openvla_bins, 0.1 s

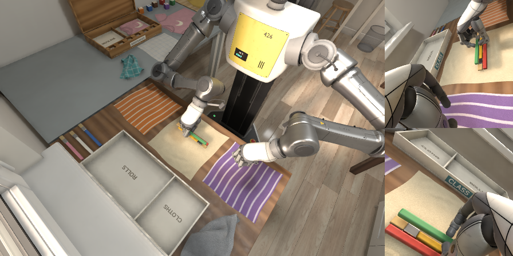R -9 21 878, -7 55 83, -66 60 -46, 1, tips 18 39 122, 19 64 124, 7 48 70, -11 46 61. L 198 126 727, -6 56 83, 99 10 1, 9, tips 17 -32 123, 18 -69 124, 7 -47 80, -11 -44 71. Base. Camera 774, 6 -56 -83

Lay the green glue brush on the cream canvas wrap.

129 129 130 128 128 128 0 128 128 128 128 128 128 128 128 128 128 128 128 128 128 128 128 128 128 23 128 128 128 128 128 128 128 128 128 128 128 128 128 128 128
